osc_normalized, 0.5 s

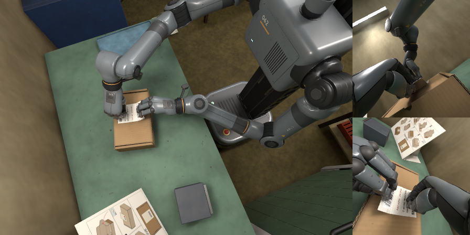R 689 -30 896, -4 -7 -100, 56 82 -8, 0, tips 17 42 123, 24 53 124, 6 51 124, -13 51 121. L 617 -7 908, 80 -21 -56, -55 13 -83, 0, tips 17 -40 123, 24 -52 124, 6 -53 125, -13 -49 120. Base. Camera 579 294 1657, -10 -28 -96, -93 37 -1

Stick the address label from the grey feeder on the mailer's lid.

[0.000, 0.000, 0.000, 0.000, 0.000, 0.000, 1.00, 0.019, 0.167, -0.085, -0.006, -0.095, -0.042, 0.000, -0.044, -0.027, 0.000, 0.000, 0.000, 0.013, -0.008, 0.001, 0.105, 0.373, -0.001, 0.80, -0.001, 0.065, 0.006, 0.007, -0.066, 0.005, 0.000, -0.061, 0.006, -0.006, -0.066, 0.000, 0.000, 0.000, 0.000]
